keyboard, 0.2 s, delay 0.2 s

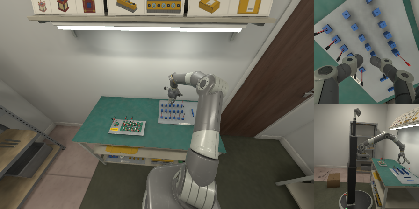R 155 724 739, 6 99 8, 63 -11 77, 13, tips 0 -19 176, 30 124 157, 0 17 178, -30 125 157. Base. Head -7 46. Camera 896, 0 72 70, 100 0 0

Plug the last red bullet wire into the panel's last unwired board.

> d39 f5 w26 q4
